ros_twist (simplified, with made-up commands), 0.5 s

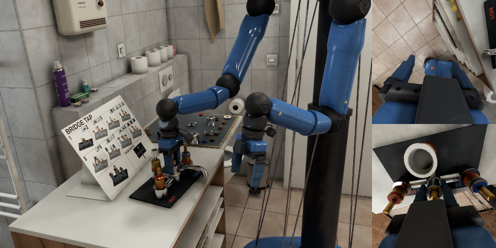R 591 -54 978, -2 2 -100, -81 -58 0, 40. L 464 215 1032, 20 0 -98, 0 -100 0, 94. Base. Camera 1003 980 1564, -39 -85 -36, -90 44 -7

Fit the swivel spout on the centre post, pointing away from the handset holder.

right_twist: {linear: {x: -0.001, y: 0.001, z: -0.001}, angular: {x: 0.00, y: 0.00, z: 0.00}}
right_gripper: {position: 0.053}
left_twist: {linear: {x: 0.000, y: 0.000, z: 0.000}, angular: {x: 0.00, y: 0.00, z: 0.00}}
left_gripper: {position: 0.094}
cmd_vel: {linear: {x: 0.000, y: 0.000}, angular: {z: 0.000}}
